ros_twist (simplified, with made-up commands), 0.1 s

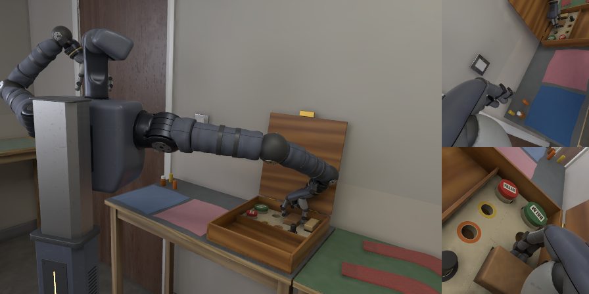R 342 -645 40, 2 -1 -100, 37 93 0, 48, tips 15 14 125, 23 77 125, 7 77 125, -10 43 56, -22 42 51. L 300 181 483, -1 -4 -100, -47 88 -3, 96, tips 15 12 123, 21 -106 124, 4 -106 125, -13 -107 122, -28 -104 102. Base. Camera -856 -607 564, 95 21 -22, 23 -97 6

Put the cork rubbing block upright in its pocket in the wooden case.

right_twist: {linear: {x: 0.000, y: 0.000, z: 0.000}, angular: {x: 0.00, y: 0.00, z: 0.00}}
right_gripper: {position: 0.033}
right_thumb: {thumb_x: -0.010, thumb_y: -0.062, thumb_z: 0.006}
right_index: {index_x: 0.003, index_y: 0.028, index_z: 0.004}
right_middle: {middle_x: 0.001, middle_y: 0.024, middle_z: 0.007}
right_ring: {ring_x: 0.000, ring_y: 0.000, ring_z: 0.000}
right_little: {little_x: 0.000, little_y: 0.000, little_z: 0.000}
left_twist: {linear: {x: 0.000, y: 0.000, z: 0.000}, angular: {x: 0.00, y: 0.00, z: 0.00}}
left_gripper: {position: 0.096}
left_thumb: {thumb_x: 0.000, thumb_y: 0.000, thumb_z: 0.000}
left_index: {index_x: 0.000, index_y: 0.000, index_z: 0.000}
left_middle: {middle_x: 0.000, middle_y: 0.000, middle_z: 0.000}
left_ring: {ring_x: 0.000, ring_y: 0.000, ring_z: 0.000}
left_little: {little_x: 0.000, little_y: 0.000, little_z: 0.000}
cmd_vel: {linear: {x: 0.000, y: 0.000}, angular: {z: 0.00}}
